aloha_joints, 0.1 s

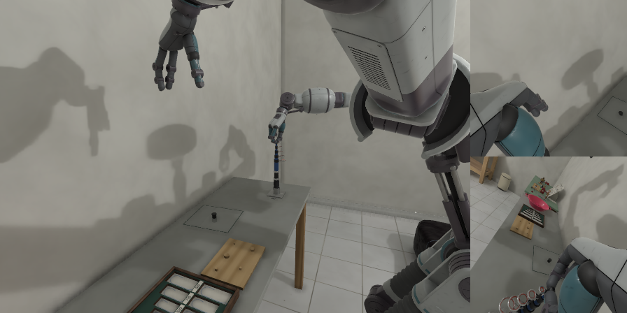R joints 99 64 -80 98 119 -66 -62, 674 -282 309, 5 6 -100, 5 100 7, 0, tips 24 44 133, 27 70 136, 9 56 79. L joints 31 110 17 119 101 -72 34, 544 425 638, 0 0 -100, -100 0 0, 119, tips 21 14 152, 30 -130 154, 6 -130 154. Torso joints 496. Camera -7 860 622, 63 -73 -28, -77 -64 -5
[0.549, 1.927, 0.292, 2.070, 1.768, -1.253, 0.601, 1.00, 0.021, 0.014, 0.152, 0.030, -0.130, 0.154, 0.006, -0.130, 0.154, 1.736, 1.117, -1.391, 1.711, 2.070, -1.154, -1.075, 0.00, 0.024, 0.044, 0.133, 0.027, 0.070, 0.136, 0.009, 0.056, 0.079, 0.496]

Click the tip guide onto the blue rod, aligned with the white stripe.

[0.550, 1.924, 0.289, 2.072, 1.765, -1.254, 0.601, 1.00, 0.021, 0.014, 0.152, 0.030, -0.130, 0.154, 0.006, -0.130, 0.154, 1.739, 1.116, -1.391, 1.711, 2.069, -1.159, -1.070, 0.00, 0.025, 0.051, 0.130, 0.028, 0.063, 0.132, 0.009, 0.056, 0.079, 0.497]
